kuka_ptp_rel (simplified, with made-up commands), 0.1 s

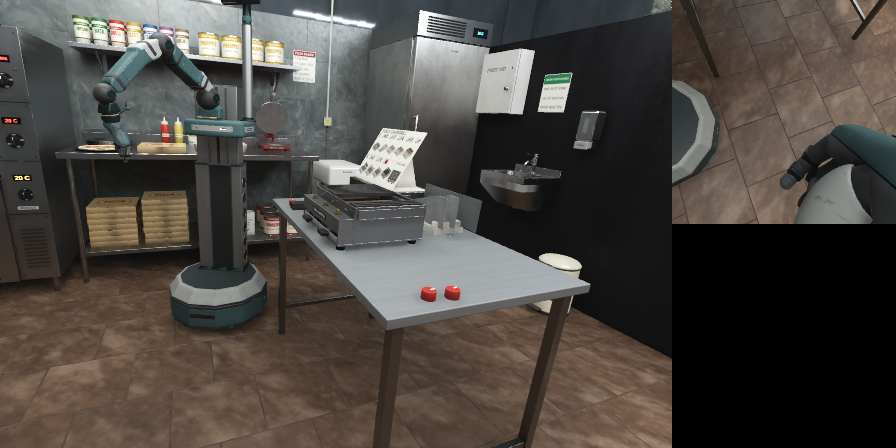R joints 20 48 85 55 -71, 519 -195 1010, -49 -43 -76, 40 66 -63, 38, tips 15 10 125, 15 83 126, 6 43 74. Torso joints 774. Base. Camera 1987 737 1205, -96 -2 -29, -4 100 6

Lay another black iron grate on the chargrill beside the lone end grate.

PTP_REL {A1 0.00, A2 0.05, A3 -0.07, A4 0.03, A5 0.00}
GRIP(38.5)
SET_base({forward -16.3, left 0.0, turn_left -0.04})
